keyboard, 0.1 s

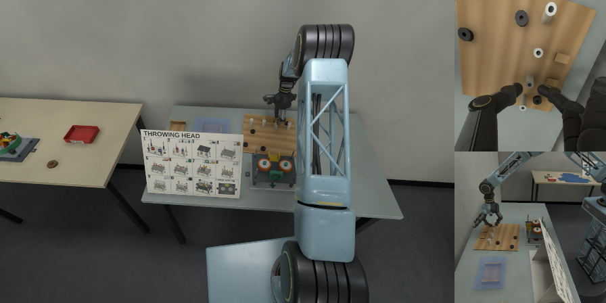R 277 805 867, 0 100 0, -7 0 100, 28, tips 0 -27 176, 30 122 159, 0 25 178, -30 122 159. Base. Camera 1714, 0 79 62, 100 0 0

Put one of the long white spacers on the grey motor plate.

> f3
